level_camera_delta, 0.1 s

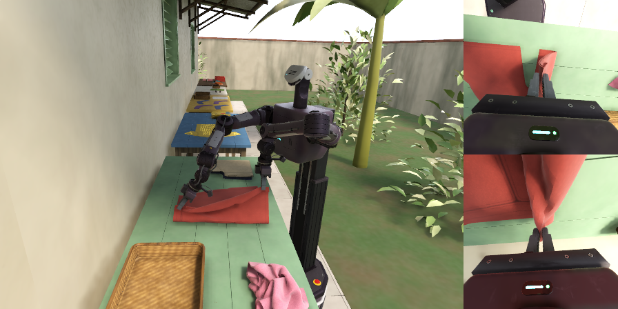R -235 751 1257, -54 84 -4, 6 0 -100, 7. L 175 641 1278, 0 100 0, 6 0 -100, 7. Base. Camera 1625, 1 35 94, 100 -3 0

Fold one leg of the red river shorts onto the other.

R501500500500500500501 L500500500500500500501 B473451500
